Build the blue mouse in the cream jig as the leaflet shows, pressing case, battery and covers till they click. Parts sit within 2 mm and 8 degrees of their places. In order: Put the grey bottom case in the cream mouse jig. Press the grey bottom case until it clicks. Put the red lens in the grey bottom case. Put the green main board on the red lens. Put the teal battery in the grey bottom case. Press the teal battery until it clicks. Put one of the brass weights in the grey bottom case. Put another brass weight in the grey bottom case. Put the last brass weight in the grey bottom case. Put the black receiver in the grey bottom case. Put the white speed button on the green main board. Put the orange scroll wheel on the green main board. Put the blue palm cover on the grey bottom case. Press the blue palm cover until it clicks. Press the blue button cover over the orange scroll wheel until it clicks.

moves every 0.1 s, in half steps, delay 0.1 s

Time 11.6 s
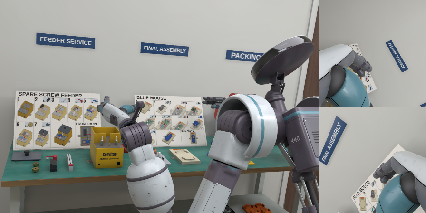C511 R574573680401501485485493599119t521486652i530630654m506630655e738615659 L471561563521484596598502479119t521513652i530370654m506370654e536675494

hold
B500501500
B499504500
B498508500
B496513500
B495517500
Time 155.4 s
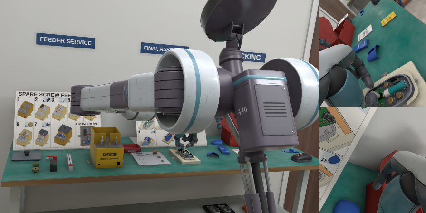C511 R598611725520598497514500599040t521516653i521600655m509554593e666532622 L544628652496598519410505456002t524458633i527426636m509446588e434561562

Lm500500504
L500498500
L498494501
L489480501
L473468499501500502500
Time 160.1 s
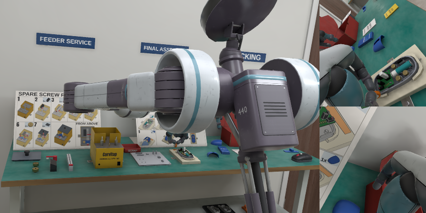C511 R598612725520598497514500599040t521516653i521600655m509554593e666532622 L537625656493597525410504456000t524454633i527433636m509445582e432559561

L527498505
hold
L498500501
L500500500
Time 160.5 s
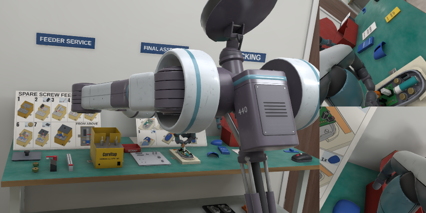C511 R598611725520598497514500599040t521516653i521600655m509554593e666532622 L542625657492597525410504456000t524454633i527433636m509445582e434560563

L502502499
L502512499504498494500
L499522498506496489500
L496524497
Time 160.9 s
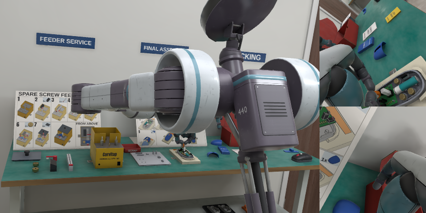C511 R598611725520598497514500599040t521516653i521600655m509554593e666532622 L542626657495596526411507456000t524454633i527433636m509445582e434563561

L498512501
hold
L502504499
hold
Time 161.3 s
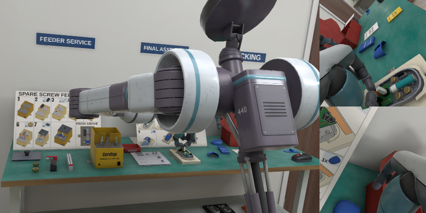C511 R598611725520598497514500599040t521516653i521600655m509554593e666532622 L542629657497596528411510455000t524454633i527433636m509445582e433564560

hold
hold
L500502500
hold
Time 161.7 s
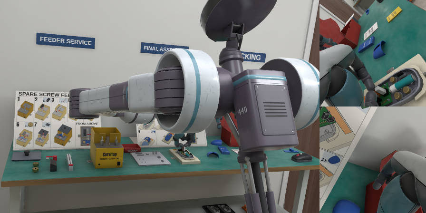C511 R598611725520598497514500599040t521516653i521600655m509554593e666532622 L542629656497596528411510455000t524454633i527433636m509445582e433565560

hold
hold
hold
R502480499 Lt501497499
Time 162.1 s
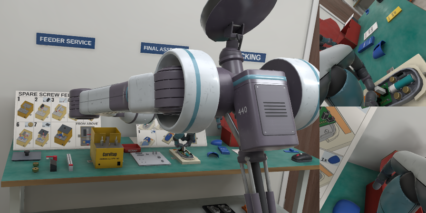C511 R598611725520598497514500599040t521516653i521600655m509554593e666532622 L542629656497596528411510455000t524454633i527433636m509445582e433565560

R502472499t500499500i500501500 Lt500499499i500502499
R502504499 L500498500t500501500i500499500
R499558498 L500494500
R500588500e489528505 L499476503t500501500i500498500
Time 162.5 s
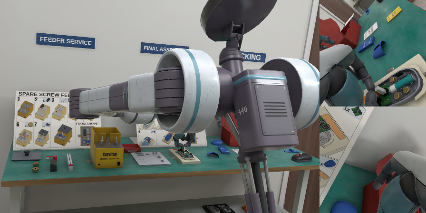C511 R598611725520598497514500599041t521515653i521601654m509554593e667533622 L542629656497596528411510455000t524455633i527433636m509445582e433565560

R499586503 L495454504t500503500i499495500m500500504
R501564502 L481432502501496502500t500505500i499493499m500500507e480458496
R501546497 L463420502502494504500t500504500m500500508e474448492
R499520498 L446416508503492505500t500501500m500500507e469446486
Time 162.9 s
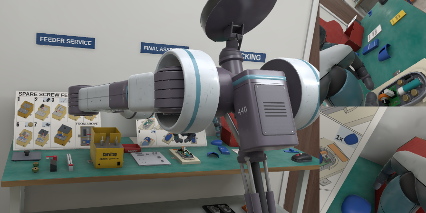C511 R598626725520598497514500599042t521515653i521601654m509554593e664538623 L540619657496596528412510454002t524458633i527427636m509446587e430557560

L435420508503490507500e469448481
R500500500 L432424510504488509500e470452479
L430426511504488509500m500500501e469450477
L432428510504488509500e471452476
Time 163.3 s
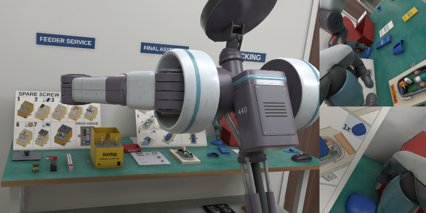C511 R598628725520598497514500599042t521515653i521601654m509554593e664539623 L526602659489595531415507448003t524459633i526425635m509446592e423547555

L431424512504488509500e474450477
L430422511504488509500e476452476
R500502500 L432426510503488507500e478454477
L434428511503488507500
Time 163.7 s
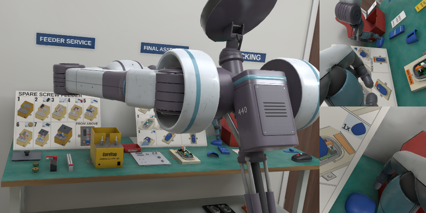C511 R598628725520598497514500599042t521515653i521601654m509554593e664539623 L512587661481593533419504441003t524458633i526425635m509446592e418538550

L439434511502490508500
L451448508503492507500
L465462505503494505500
L483480501
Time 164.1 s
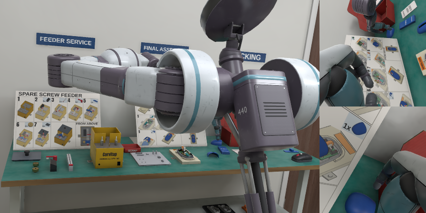C511 R598628725520598497514500599042t521515653i521601654m509554593e664539623 L501575662475591533423502436003t524458633i526425635m509446592e416532547

hold
hold
hold
R499516498
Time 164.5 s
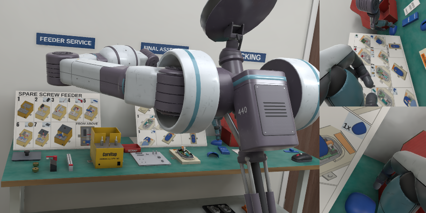C511 R598628725520598497514500599042t521515653i521601654m509554593e664539623 L499573663473591533424501435003t524458633i526425635m509446592e416531547

R499530498
R499536498
R498528501
R499526498
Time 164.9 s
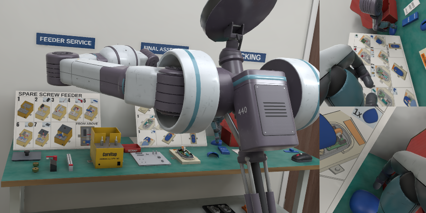C511 R598634725520598497514500599042t521515653i521601654m509554593e663542624 L499573663473591533424501435003t524458633i526425635m509446592e416531547

R499520498
R500512500
hold
hold
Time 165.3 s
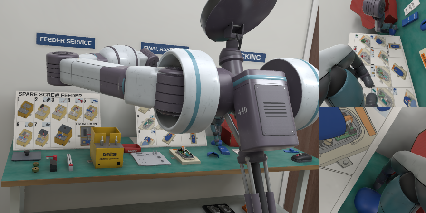C511 R598637724520598497514500599042t521515653i521601654m509554593e662543624 L499573663473591533424501435003t524458633i526425635m509446592e416531547

Rt500502500i500498500
Rt500505500i500495500
hold
Rt500505500i500495500
Rt500504500i500495500
Rt500504500i500495500
Ri501495500
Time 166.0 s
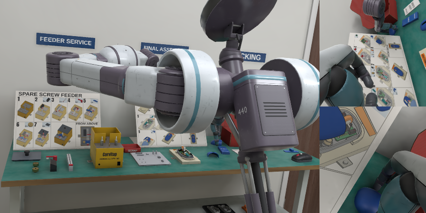C511 R598637725520598497514500599034t521521653i521595655m509554593e662543624 L499573663473591533424501435003t524458633i526425635m509446592e416531547

Rt500499500i500499500
Rt501505499i501494499m500500499
Rm500500497
R500498500t501506500m500500496
R500476500i501494500e503482501
R499446498500498500500m500500497
R492418488500492500500t500506500
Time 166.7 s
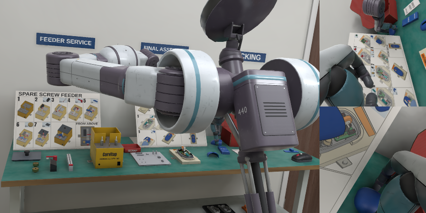C511 R598636724520598497514500599031t521522653i522593654m509554589e663542624 L499573663473591533424501435003t524458633i526425635m509446592e416531547

R484414475500482500500t500507499i500494499 L500498500
R474438459500472500500
R469472448498466501500e540480477
R467496443498462501500e536488479
